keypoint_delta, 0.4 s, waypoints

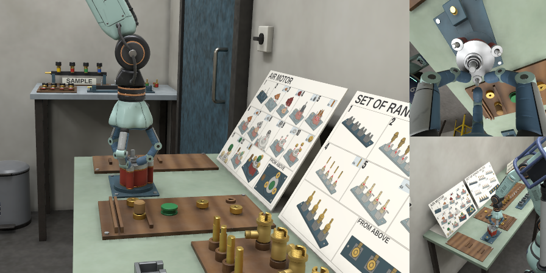R -153 304 1043, -1 100 3, 76 3 -65, 27, tips 0 -22 133, 18 11 132, -18 11 132. Base. Camera 364, 1 22 98, 100 -4 0

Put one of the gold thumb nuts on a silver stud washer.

R500483500497501503503501497t500500500i500501500m500501500 B500500500
